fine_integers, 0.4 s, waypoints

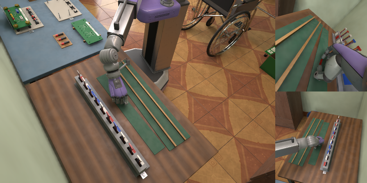R 452 630 804, 0 4 -100, 2 100 4, 10, tips 17 27 104, 18 69 106, 6 36 86, -9 31 78, -18 32 70. Base. Camera 649 1097 1593, -30 -50 -81, -90 43 7
45164,62962,80428,263,31383,638,1038,1738,2690,10415,1763,6870,10557,650,3585,8630,-882,3133,7819,-1849,3213,6996,0,0,0

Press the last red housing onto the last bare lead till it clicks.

45157,62960,80434,264,31384,632,477,1737,3071,10314,1761,6388,10439,651,3584,8729,-882,3133,7719,-1749,3213,7096,2,-12,0
